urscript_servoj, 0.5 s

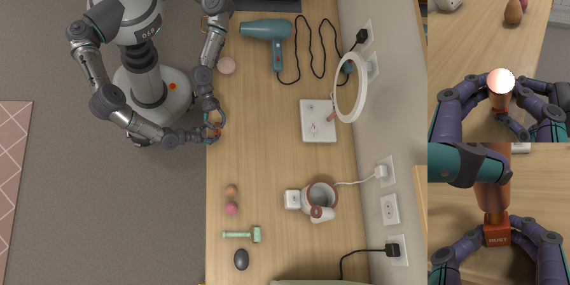R joints 98 26 41 69 59 -33 -45, 497 -59 774, 49 82 -29, 86 -51 0, 16, tips 0 -15 96, 8 12 96, -8 12 97. L joints 107 3 61 78 51 40 -15, 497 -56 835, 78 -30 -55, -45 -88 -14, 14, tips 0 14 96, 8 -10 96, -8 -11 97. Torso joints 159. Camera 739 -396 1945, -18 25 -95, 71 71 5
servoj([1.7039, 0.4454, 0.7235, 1.1962, 1.0332, -0.5698, -0.7884]) # right
rq_move(207) # right
set_thumb([0.000, -0.015, 0.096]) # right
set_index([0.008, 0.012, 0.096]) # right
set_middle([-0.008, 0.012, 0.097]) # right
servoj([1.8740, 0.0602, 1.0696, 1.3548, 0.8850, 0.6997, -0.2626]) # left
rq_move(212) # left
set_thumb([0.000, 0.014, 0.096]) # left
set_index([0.008, -0.010, 0.096]) # left
set_middle([-0.008, -0.011, 0.097]) # left
set_torso([0.159])

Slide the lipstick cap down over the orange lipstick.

rq_move(252) # right
set_thumb([0.000, 0.004, 0.087]) # right
set_index([0.008, -0.002, 0.091]) # right
set_middle([-0.008, -0.002, 0.091]) # right
servoj([1.8575, 0.0892, 1.0862, 1.3512, 0.9101, 0.6527, -0.2548]) # left
rq_move(254) # left
set_thumb([0.000, 0.001, 0.091]) # left
set_index([0.008, -0.001, 0.093]) # left
set_middle([-0.008, 0.001, 0.092]) # left
